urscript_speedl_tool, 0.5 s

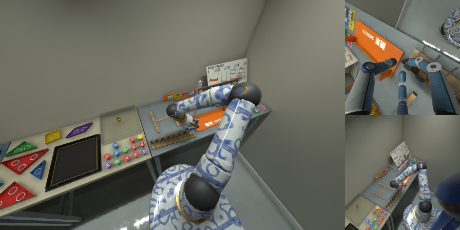R 136 668 492, 52 83 19, -79 56 -25, 30, tips 0 -23 147, 20 11 146, -20 11 146. Base. Head -22 48. Camera 737, 0 74 67, 100 0 0

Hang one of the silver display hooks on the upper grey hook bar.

speedl(in_tool([0.000, 0.012, 0.018, 0.00, 0.00, 0.00]), a=5)
rq_move(207)
set_thumb([0.000, 0.006, 0.000])
set_index([-0.004, -0.002, 0.000])
set_middle([0.004, -0.002, 0.000])
set_base([0.000, 0.000, 0.000])
set_head([0.00, 0.00])
